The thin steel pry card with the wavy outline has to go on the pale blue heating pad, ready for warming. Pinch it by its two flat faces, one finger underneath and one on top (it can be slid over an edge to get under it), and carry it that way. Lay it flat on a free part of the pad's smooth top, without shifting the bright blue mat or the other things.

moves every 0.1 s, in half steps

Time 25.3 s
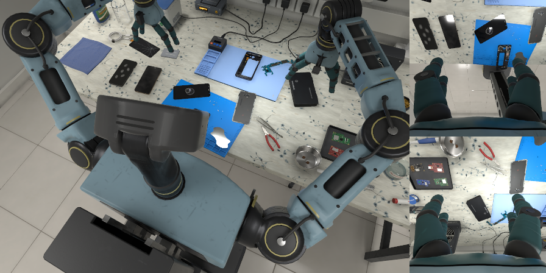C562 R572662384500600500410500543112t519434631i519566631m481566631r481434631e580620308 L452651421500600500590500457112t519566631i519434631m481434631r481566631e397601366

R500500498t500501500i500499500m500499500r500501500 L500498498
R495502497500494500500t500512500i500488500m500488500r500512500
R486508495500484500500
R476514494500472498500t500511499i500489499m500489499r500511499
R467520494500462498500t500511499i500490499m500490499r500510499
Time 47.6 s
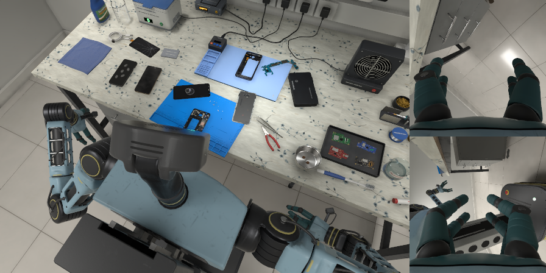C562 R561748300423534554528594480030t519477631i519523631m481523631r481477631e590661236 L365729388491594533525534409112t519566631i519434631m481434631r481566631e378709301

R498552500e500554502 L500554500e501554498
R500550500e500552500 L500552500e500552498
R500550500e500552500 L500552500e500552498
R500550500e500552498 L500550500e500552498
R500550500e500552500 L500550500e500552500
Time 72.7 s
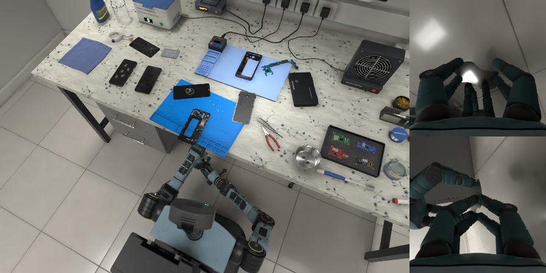C562 R477893404439534571522594474000t519496629i519505631m481504630r481495630e552844308 L471890413498600502587501550048t519532631i519468631m481463632r481538632e430853351

Lt500518500i500482500m500528495r500471495
Lm500526496r500474496
Lm500523497r500476497
Lm500521497r500478497
Lm500518497r500480497
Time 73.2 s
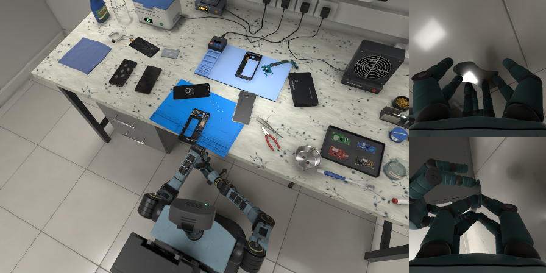C562 R477893404439534571522594474000t519495629i519505631m481504630r481495630e552844308 L471890414498600502587501550083t519550631i519450631m481463632r481538632e430853351

Lm500516498r500483498
Li500499500m500513498r500485498
Lm500511499r500487498
Lm500508499r500490499
Lm500506499r500492499
Lm500503499r500495499
Lm500501500r500497499
Lm500498500r500501499
Lm500495500r500512500
Rt500527481i500458460 Lm500492500r500514500
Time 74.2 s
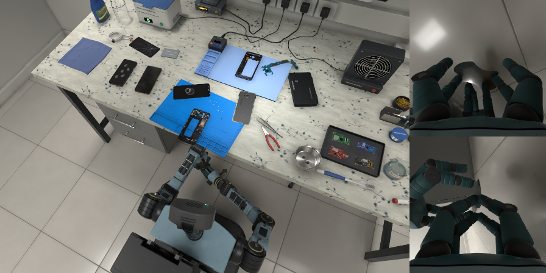C562 R477893403439535571523594474000t519496629i519505631m481504630r481495630e552844308 L471890414498600502586501550083t519550631i519450631m481461632r481538632e430853352

Lm500490499r500512500
Lm500491499
hold
hold
hold
L498490500
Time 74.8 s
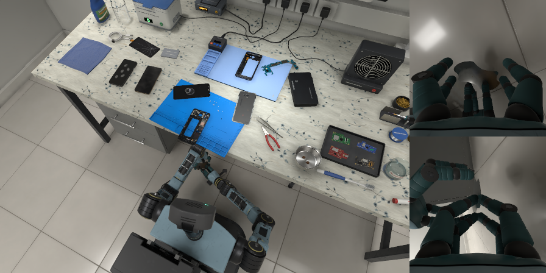C562 R477893403439535571523594474000t519495629i519505631m481504630r481495630e552844308 L471890414498600502586501550083t519550631i519450631m481451631r481550632e430853352

R502498500 L496480501
R508498492 L494466501
R516498482 L488460501500502500500
R525498469 L472462497500510500500
R531498461 L451470492498520500500
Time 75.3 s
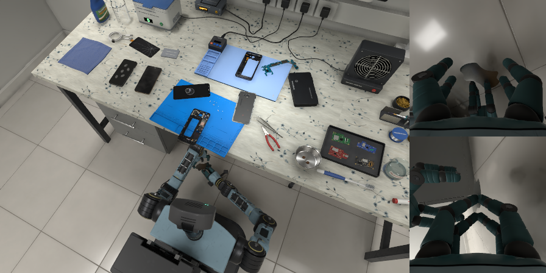C562 R479893401439535571523594474000t519495629i519505631m481504630r481495630e555844306 L469884414498600503587500549083t519550631i519450631m481450631r481550632e429853352

R536498456 L426480486498530500500e433506494
R538496453 L411488481498540500500e407502492
R544494452 L398492478498546500500e395500485
R550492452 L391494476498550500500e393496477
R560488452500498502500 L386496475498550500500e384486473
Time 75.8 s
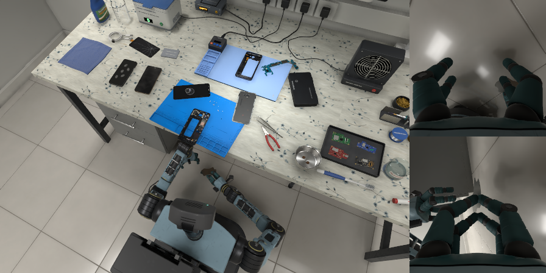C562 R487892392439535571523594474000t519495629i519505631m481504630r481495630e564844297 L452882410499600502597500524084t519550631i519450631m481450631r481550632e412853350

R568484450 L386496473498550500500e365466478
R577480446500496502500 L386496473498552500500e349442482
R584476442 L385494471499552502500e341418482
R595474437500494500500 L386492467499552502500e353408473
R604470431 L385490463499552502500
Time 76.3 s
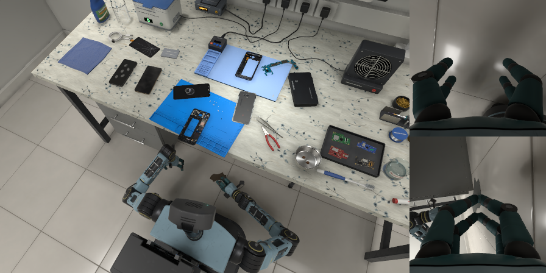C562 R503889381438535570523594474000t519495629i519505631m481504630r481495630e578837287 L428881404499600502599501488084t519550631i519450631m481450631r481550632e383842344

R614468428500494500500t500527482i500458459 L387486460499550504500
R617468425500494500500 L384484457501550504500
R621466424500494502500 L383480453502550508500
R621466424502494501500e549410432 L382478447504550509500
R623464422502494501500e538412431 L380476441505550511500
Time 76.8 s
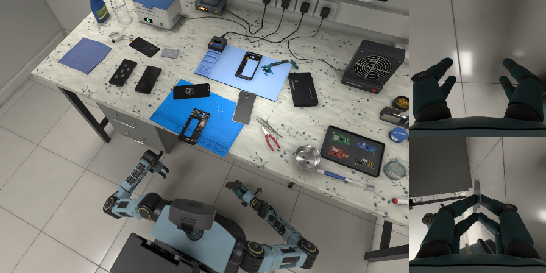C562 R527882366436535568524594475000t519495630i519505631m481504630r481495630e592821273 L405878395498600504589504454084t519550631i519450631m481450631r481550632e367831328

R623464422500494502500 L379474438505548511500e488482377
R618464421500494500500 L378472434505548513500
R615464417500494500500 L380472433507546513500e514488377
R610462414500494500500 L392474440505542513500e528504392
R607460409500494500500 L411480450505534511500e541520416
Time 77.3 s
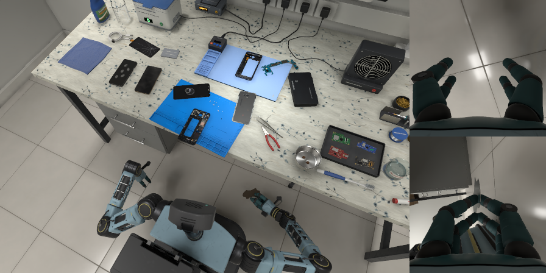C562 R551875350433534566525594476000t519495630i519505631m481504630r481495630e596805257 L383872382494599510567512427084t519550631i519450631m481450631r481550632e367827303

R600458405500492500500 L440488466e534522448
R591456401
R579452396500494502500 L487500491499502502500
R569450390500494502500
R554448385 L498500499
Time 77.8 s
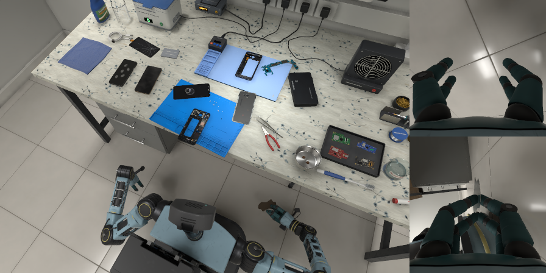C562 R569866331431534564525594477000t519495630i519505631m481504630r481495630e592795241 L375871378492599512560514421084t519550631i519450631m481450631r481550632e372830296

R543446382498494500500
R532444381498494500500
R528442380
R527444378500494502500
R524444381500494502500
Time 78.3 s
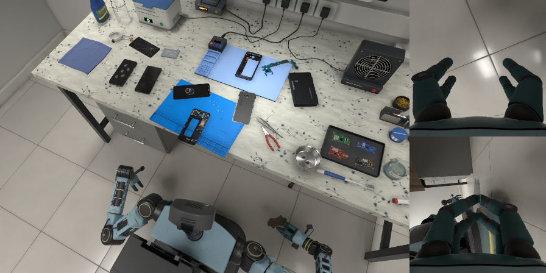C562 R577855307430535562526594477000t519495630i519505631m481504630r481495630e583784227 L375871377492599512560514421084t519550631i519450631m481450631r481550632e372830296

R521450394
R517458411e461474467
R512474441500496500500
R507486469
hold
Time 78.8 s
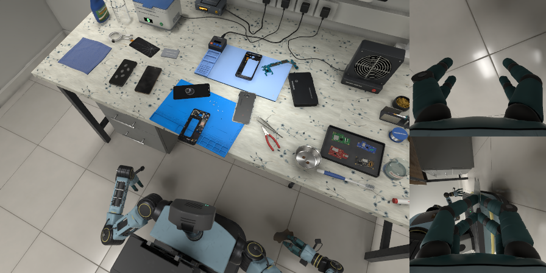C562 R580847290428535560527594478000t519495630i519505631m481504630r481495630e576778220 L375871377492599512560514421084t519550631i519450631m481450631r481550632e372830296

Ri501458458
hold
hold
R500498500 L500498500
R500494500 L500494500
